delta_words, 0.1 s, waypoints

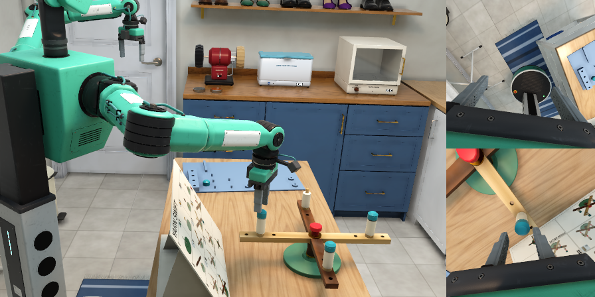R 131 632 1175, -1 100 0, -42 -1 -91, 42. L -378 387 2016, 0 100 0, 80 0 -60, 110. Base. Camera 818, 1 37 93, 100 -4 0

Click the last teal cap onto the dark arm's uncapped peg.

R left 8 up 17 away 37 tipaway 0 L right 0 B500500500
